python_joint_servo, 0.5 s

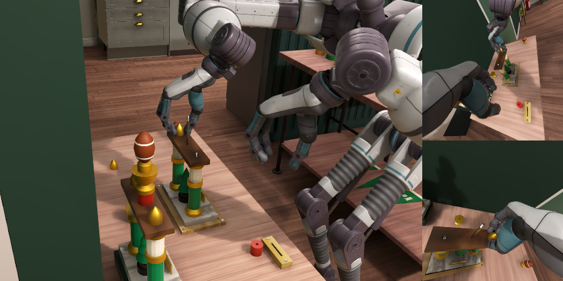R joints 123 23 -91 107 57 -103 109, 733 29 212, 0 0 -100, 87 -49 0, 17, tips 18 43 153, 35 78 154, 8 83 155. L joints 87 71 -36 109 100 -79 -21, 656 361 295, 0 0 -100, -57 82 0, 39, tips 22 -28 153, 33 -87 154, 9 -88 154. Torso joints 379. Base. Camera 1096 944 698, -39 -79 -47, -91 41 6
right.servo_j([2.151, 0.405, -1.582, 1.864, 0.993, -1.803, 1.900])
right.gripper.move(0.017)
right.move_thumb(0.018, 0.043, 0.153)
right.move_index(0.035, 0.078, 0.154)
right.move_middle(0.008, 0.083, 0.155)
left.servo_j([1.513, 1.231, -0.623, 1.903, 1.745, -1.381, -0.366])
left.gripper.move(0.039)
left.move_thumb(0.022, -0.028, 0.153)
left.move_index(0.033, -0.087, 0.154)
left.move_middle(0.009, -0.088, 0.154)
torso.move(0.379)
base.move(0.000, 0.000, 0.000)

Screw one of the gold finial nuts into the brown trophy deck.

right.servo_j([2.153, 0.523, -1.586, 1.934, 0.958, -1.495, 1.486])
right.gripper.move(0.021)
right.move_thumb(0.018, 0.042, 0.152)
right.move_index(0.035, 0.080, 0.154)
right.move_middle(0.009, 0.085, 0.155)
left.servo_j([1.514, 1.229, -0.624, 1.904, 1.743, -1.382, -0.364])
left.move_index(0.033, -0.087, 0.155)
left.move_middle(0.009, -0.087, 0.154)
